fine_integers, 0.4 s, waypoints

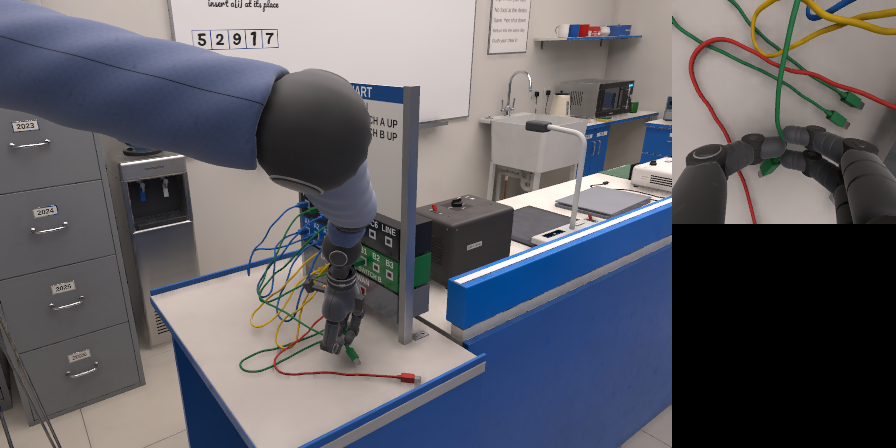R 748 -276 834, 12 21 -97, 88 43 20, 0, tips 0 -10 159, 15 7 160, -15 6 159. Base. Camera 182 -1051 1464, 55 76 -34, 80 -59 -2
74786,-27592,83398,-16287,-26542,-3838,0,0,-960,15853,1517,705,16020,-1517,614,15892,0,0,0

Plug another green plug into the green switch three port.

74481,-27876,82902,-16263,-26577,-3557,0,0,-360,15503,1517,156,15769,-1517,266,15745,9,4,4
